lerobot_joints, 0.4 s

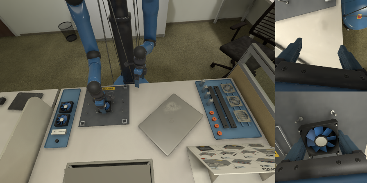R joints -11 14 89 0 -104 101, 513 -130 783, 0 0 -100, 100 0 0, 79. L joints -17 -9 131 0 -113 84, 372 126 864, 16 -5 -99, -91 38 -16, 94. Torso joints 647. Base. Camera 963 132 1598, -56 -3 -83, 4 100 -6
{"right_j1.pos": -11.1, "right_j2.pos": 14.2, "right_j3.pos": 89.2, "right_j4.pos": 0.2, "right_j5.pos": -103.5, "right_j6.pos": 101.1, "right_grip.pos": 84, "left_j1.pos": -17.0, "left_j2.pos": -8.9, "left_j3.pos": 130.9, "left_j4.pos": 0.2, "left_j5.pos": -112.6, "left_j6.pos": 84.4, "left_grip.pos": 100, "t1.pos": 647.3, "forward.pos": 0.0, "left.pos": 0.0, "turn_left.pos": 0.0}

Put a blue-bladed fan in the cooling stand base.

{"right_j1.pos": -11.0, "right_j2.pos": 14.1, "right_j3.pos": 89.3, "right_j4.pos": 0.2, "right_j5.pos": -103.5, "right_j6.pos": 101.1, "right_grip.pos": 100, "left_j1.pos": -17.0, "left_j2.pos": -8.9, "left_j3.pos": 130.8, "left_j4.pos": 0.2, "left_j5.pos": -112.6, "left_j6.pos": 84.4, "left_grip.pos": 100, "t1.pos": 647.1, "forward.pos": 0.1, "left.pos": 0.0, "turn_left.pos": 0.0}
